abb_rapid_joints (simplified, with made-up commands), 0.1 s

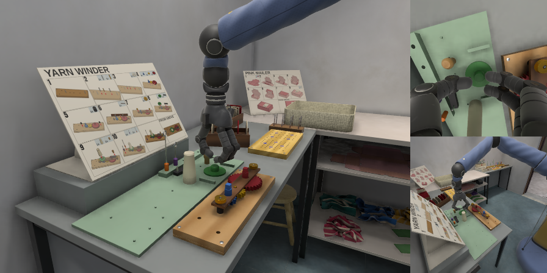R joints -24 116 1 96 -62 21 -50, 609 -767 52, 0 1 -100, -92 39 1, 23, tips 0 -24 158, 15 21 160, -15 22 160. Torso joints 568. Base. Camera 320 -13 373, 38 -88 -29, -92 -39 0
MoveAbsJ [-24.3,116.3,0.7,95.8,-61.8,21.2,-49.7], v10, fine, tool0;
g_MoveTo 22.5;
Set_thumb [0.0,-23.5,158.3];
Set_index [15.2,21.4,159.9];
Set_middle [-15.2,21.6,160.3];
Set_torso [568.3];
Set_base [0.0,0.0,0.0];

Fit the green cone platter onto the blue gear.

MoveAbsJ [-24.1,115.9,0.6,96.1,-61.4,20.6,-49.6], v40, fine, tool0;
g_MoveTo 22.9;
Set_thumb [0.0,-23.4,158.3];
Set_index [15.2,21.3,160.0];
Set_middle [-15.2,21.6,159.5];
Set_base [0.1,0.0,0.0];
